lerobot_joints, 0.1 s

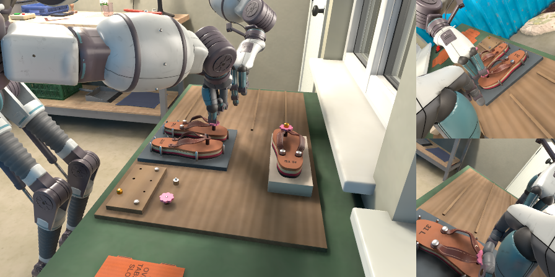R joints 103 45 -87 97 -75 55 133, 704 -87 77, 0 1 -100, 3 100 1, 0, tips 24 48 131, 28 63 133, 9 54 85. L joints 116 38 -102 86 123 -54 -64, 750 67 103, 1 -1 -100, 13 99 -1, 47, tips 21 -12 154, 21 -104 155, 9 -54 93. Torso joints 413. Base. Camera 880 -909 464, -21 86 -47, 97 23 0
{"right_j1.pos": 103.4, "right_j2.pos": 45.4, "right_j3.pos": -87.1, "right_j4.pos": 96.7, "right_j5.pos": -75.5, "right_j6.pos": 54.5, "right_j7.pos": 133.1, "right_grip.pos": 0, "right_thumb_x.pos": 23.9, "right_thumb_y.pos": 48.5, "right_thumb_z.pos": 130.9, "right_index_x.pos": 28.4, "right_index_y.pos": 63.3, "right_index_z.pos": 132.6, "right_middle_x.pos": 8.7, "right_middle_y.pos": 54.2, "right_middle_z.pos": 85.0, "left_j1.pos": 116.4, "left_j2.pos": 37.9, "left_j3.pos": -102.0, "left_j4.pos": 86.1, "left_j5.pos": 122.6, "left_j6.pos": -54.4, "left_j7.pos": -63.7, "left_grip.pos": 40, "left_thumb_x.pos": 21.4, "left_thumb_y.pos": -11.7, "left_thumb_z.pos": 153.7, "left_index_x.pos": 21.2, "left_index_y.pos": -104.0, "left_index_z.pos": 154.6, "left_middle_x.pos": 8.9, "left_middle_y.pos": -54.4, "left_middle_z.pos": 92.8, "t1.pos": 413.3, "forward.pos": 0.0, "left.pos": 0.0, "turn_left.pos": 0.0}

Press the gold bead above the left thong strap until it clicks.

{"right_j1.pos": 102.7, "right_j2.pos": 44.9, "right_j3.pos": -88.1, "right_j4.pos": 95.6, "right_j5.pos": -75.5, "right_j6.pos": 53.7, "right_j7.pos": 132.1, "right_grip.pos": 0, "right_thumb_x.pos": 27.0, "right_thumb_y.pos": 64.0, "right_thumb_z.pos": 123.8, "right_index_x.pos": 31.3, "right_index_y.pos": 49.8, "right_index_z.pos": 125.8, "right_middle_x.pos": 8.8, "right_middle_y.pos": 54.2, "right_middle_z.pos": 81.0, "left_j1.pos": 116.3, "left_j2.pos": 37.7, "left_j3.pos": -101.9, "left_j4.pos": 85.5, "left_j5.pos": 122.8, "left_j6.pos": -54.7, "left_j7.pos": -64.0, "left_grip.pos": 40, "left_thumb_x.pos": 21.4, "left_thumb_y.pos": -11.4, "left_thumb_z.pos": 153.6, "left_index_x.pos": 21.9, "left_index_y.pos": -104.1, "left_index_z.pos": 154.6, "left_middle_x.pos": 8.9, "left_middle_y.pos": -54.4, "left_middle_z.pos": 92.9, "t1.pos": 412.5, "forward.pos": 0.0, "left.pos": 0.1, "turn_left.pos": 0.0}
